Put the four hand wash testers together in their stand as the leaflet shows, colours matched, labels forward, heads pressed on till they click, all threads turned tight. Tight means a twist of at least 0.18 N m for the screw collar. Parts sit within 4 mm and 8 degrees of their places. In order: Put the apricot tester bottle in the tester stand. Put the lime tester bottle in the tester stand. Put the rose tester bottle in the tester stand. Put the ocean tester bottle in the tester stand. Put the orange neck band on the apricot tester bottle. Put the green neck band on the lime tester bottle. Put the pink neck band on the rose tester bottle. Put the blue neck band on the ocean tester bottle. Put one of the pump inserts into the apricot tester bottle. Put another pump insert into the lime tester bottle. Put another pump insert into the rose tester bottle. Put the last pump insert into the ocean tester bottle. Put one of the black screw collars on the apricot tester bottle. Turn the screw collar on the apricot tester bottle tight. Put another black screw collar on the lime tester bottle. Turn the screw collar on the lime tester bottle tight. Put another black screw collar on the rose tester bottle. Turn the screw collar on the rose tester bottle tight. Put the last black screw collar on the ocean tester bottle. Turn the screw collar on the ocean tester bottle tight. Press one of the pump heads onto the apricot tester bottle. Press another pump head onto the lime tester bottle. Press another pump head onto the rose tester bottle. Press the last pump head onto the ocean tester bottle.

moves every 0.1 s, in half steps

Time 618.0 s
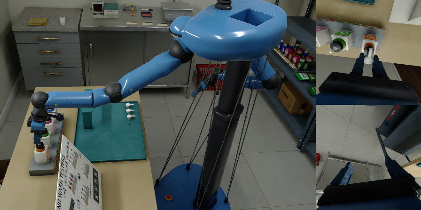C536 R582772673461585535433500426094e667703605 L375747511481598498508500400027e461694541

L500500500
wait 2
L500500502500500500513
hold
L500500500
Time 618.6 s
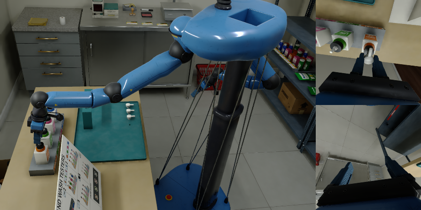C536 R582772673461585535433500426094e667703605 L375747512481598499509500400027e461694541

hold
hold
hold
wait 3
L500482500500500500508
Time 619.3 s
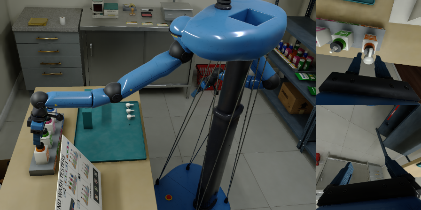C536 R582772673461585535433500426094e667703605 L375747511481598499508500400040e461694541

L500464502
L503456507
L512460518501500496500
L526480540504502491500
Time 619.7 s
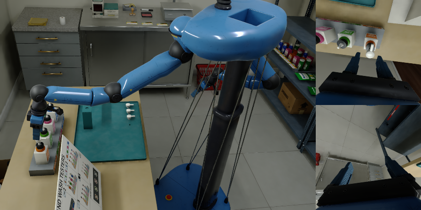C536 R582772673461585535433500426094e667703605 L376738513482598499508501400048e461694542

L538504562506502487500
L551524578503500485500
L561534588501498486500
L568540591500494490500
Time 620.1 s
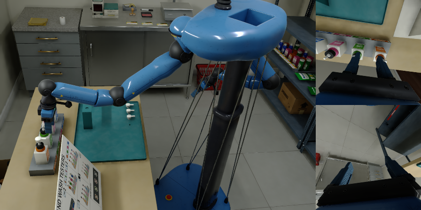C536 R582772673461585535433500426094e667703605 L385741527491600501508502400048e466705550

L570540591495488497500
L575538588493484505500
L579534583492482510500
L582528580492480512500
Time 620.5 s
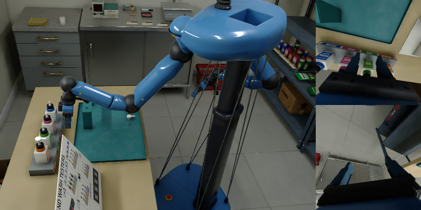C536 R582772673461585535433500426094e667703605 L404750549489599495520498402048e483724562

L584524580492480514500
L586522580494480513500
L590520577496482511500
L592520576496486509500
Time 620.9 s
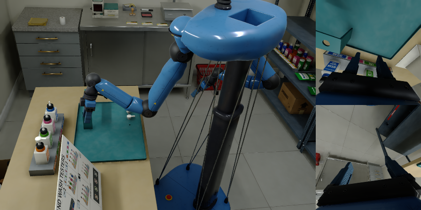C536 R582772673461585535433500426094e667703605 L423755566480597488534496406048e505736571

L592520576497490507500
L592522576498494502500
L590522579498498500500
L588524581500506500500
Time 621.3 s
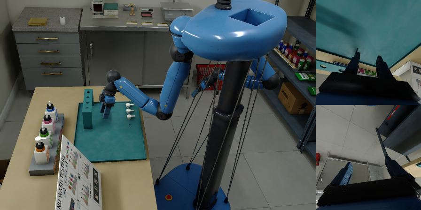C536 R582772673461585535433500426094e667703605 L443759583477596485539495408048e524740573

L589524583502512500500
L585522586506518497500
L582522589507522497500
L577524583507524495500
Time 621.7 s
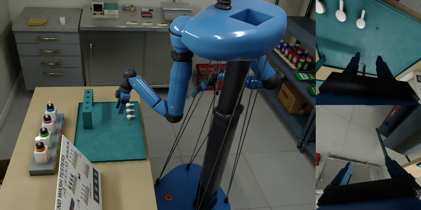C536 R582772673461585535433500426094e667703605 L460763599477597489529496404048e537741569

L568526571507522495500
L550532552507518495500
L533538533506512497500
L515536515504506497500
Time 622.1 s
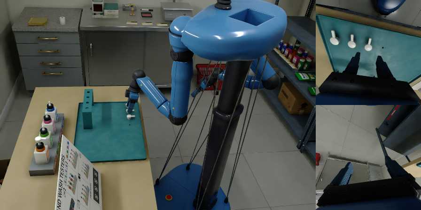C536 R582772673461585535433500426094e667703605 L473770613478598496515499401048e541741564

L505526505
L500514502
L498506500
hold
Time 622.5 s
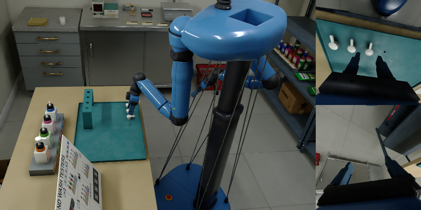C536 R582772673461585535433500426094e667703605 L474775614479598497513500401048e542741563

L500500500
hold
hold
L498514498
L496528499
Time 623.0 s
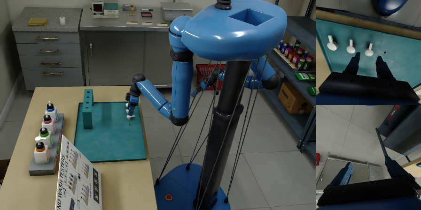C536 R582772673461585535433500426094e667703605 L474776614479598497513500401048e543741563

L496534499
L497534496
L497530496
L498524498
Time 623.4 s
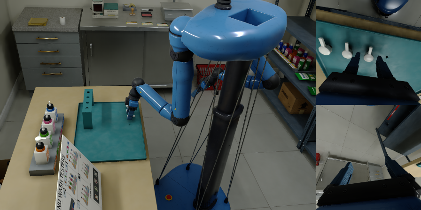C536 R582772673461585535433500426094e667703605 L473783613479598497513500401048e544741562

L498516500
L498508500
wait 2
L500500500
hold
L500500500500500500460
L500500500500500500460
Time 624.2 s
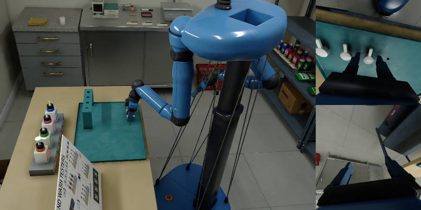C536 R582772673461585535433500426094e667703605 L473786613479598497513500401048e544741562

L500500500500500500460
hold
hold
L500500500500500500465
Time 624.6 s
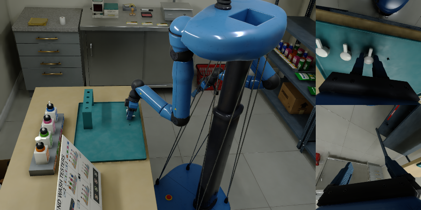C536 R582772673461585535433500426094e667703605 L473786613479598497513500401027e544740562

hold
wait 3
L498468500
L493438495498498500500
L471432473494490501500
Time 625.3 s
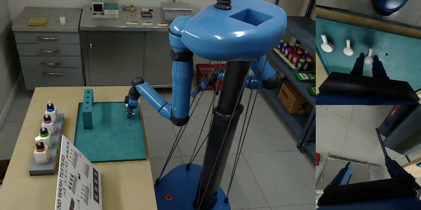C536 R582772673461585535433500426094e667703605 L472781613479598498513500401027e543741563

L443440448492484501500
L426454430490480502500
L420466419490476500500
L416470418492478501500
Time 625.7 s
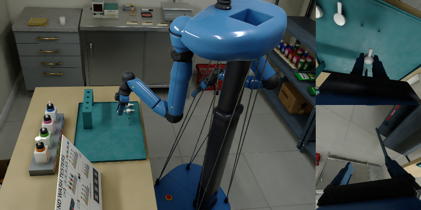C536 R582772673461585535433500426094e667703605 L460769601479597489526495404027e535741570

L412468423494484501500
L411466427498488502500
L409466429500492502500
L408466432
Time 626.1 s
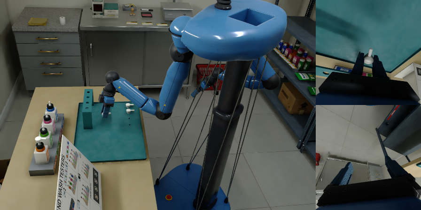C536 R582772673461585535433500426094e667703605 L438761583480597485537494407027e519740574

L406466434500502500500
L406468434502506500500
L406466434504508499500
L406466434504508499500
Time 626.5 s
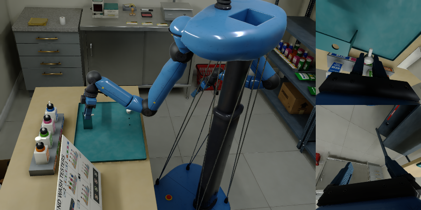C536 R582772673461585535433500426094e667703605 L420755570481597487535495406027e499734571

L407466436502510498500
L407466436502510498500
L407466436504510497500
L407464438504512497500
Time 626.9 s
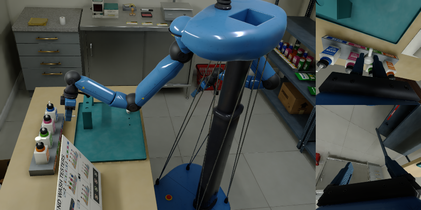C536 R582772673461585535433500426094e667703605 L396747554483598492527497404027e479722565

L407462440502514500500
L414464445503516504500
L426470453503516506500
L442484462501512506500
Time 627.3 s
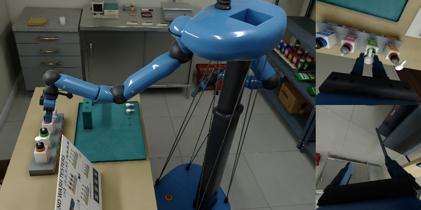C536 R582772673461585535433500426094e667703605 L378739542481598496515499401027e464705557

L458498471501508504500
L477510484
L491516496500502502500
L500514500
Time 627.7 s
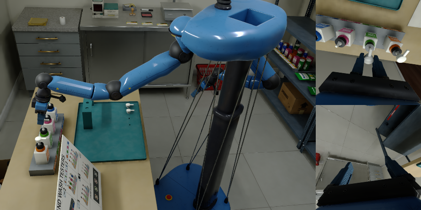C536 R582772673461585535433500426094e667703605 L372741538480598497512500401027e460700555

L502508502
hold
hold
L500500500
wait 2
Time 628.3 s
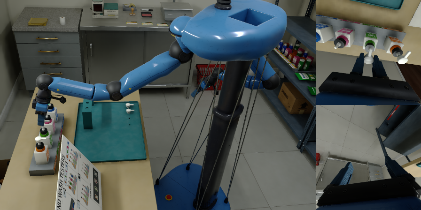C536 R582772673461585535433500426094e667703605 L372742538479598497511500401027e461700555

L502502498500502500500
L503504495500504500500
L503504495
L500504498
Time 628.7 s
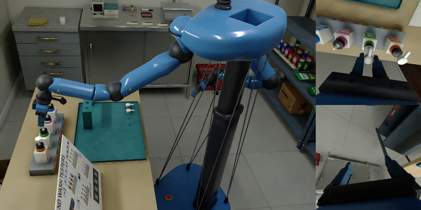C536 R582772673461585535433500426094e667703605 L372742537479598498510500400027e461701554

L500506500
L500508500
L500510500
L500510500
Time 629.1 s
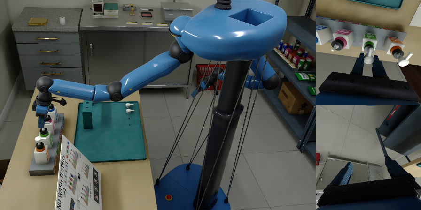C536 R582772673461585535433500426094e667703605 L372744537479598498510500400027e461701554

L500510500
L502514500
L500516500
L500520500
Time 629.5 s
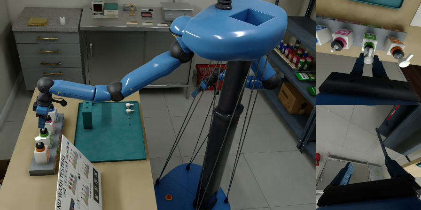C536 R582772673461585535433500426094e667703605 L372745537479598498510500400027e462701554

L500524500
L500526500
hold
hold
L500512500
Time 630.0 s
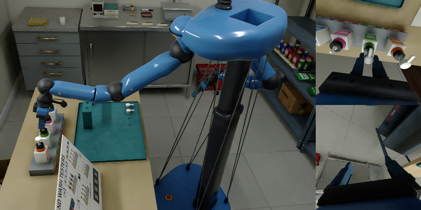C536 R582772673461585535433500426094e667703605 L372747537478598498510500400027e462701555

L500508500
L500504500
L500500500
hold
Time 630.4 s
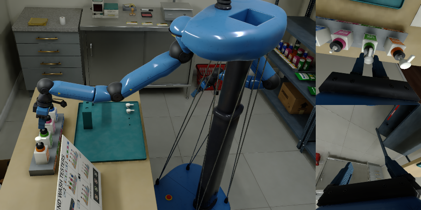C536 R582772673461585535433500426094e667703605 L372747537479598498510500400027e462701554

hold
hold
L500500500500500500513
hold
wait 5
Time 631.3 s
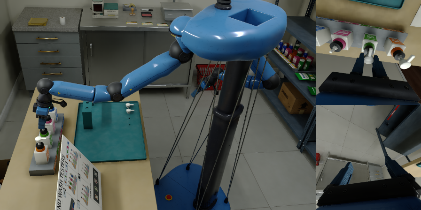C536 R582772673461585535433500426094e667703605 L372747537479598498510500400032e462701554

hold
hold
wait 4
L500466502500500500508
L508436509
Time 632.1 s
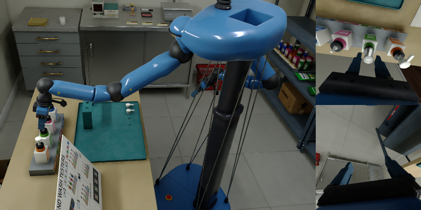C536 R582772673461585535433500426094e667703605 L372744537479598498510500400040e461701554

L534454538502502500500
L564492571504504497500
L581516585503502495500
L587528585
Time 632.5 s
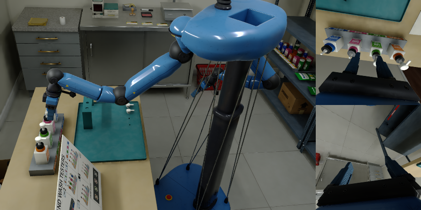C536 R582772673461585535433500426094e667703605 L384739550480598500508501400048e469712560

L589532583502496500500
L592532580500492502500
L592532580498490502500
L592532580498490502500
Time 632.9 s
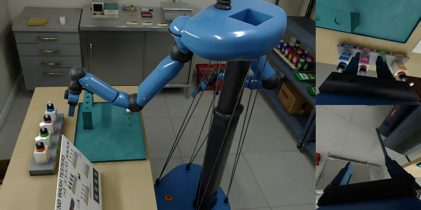C536 R582772673461585535433500426094e667703605 L404746568478598498513501401048e487727569

L592530580499490504500
L592530578499492504500
L592530578498492502500
L592532580500494500500
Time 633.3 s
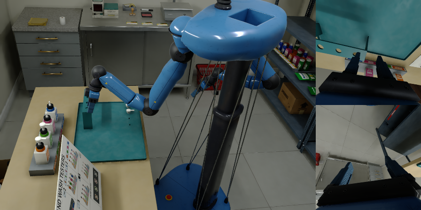C536 R582772673461585535433500426094e667703605 L424752585475597495520500402048e506736575

L594532580500496500500
L594530578500496498500
L592530578
L592530580500502498500
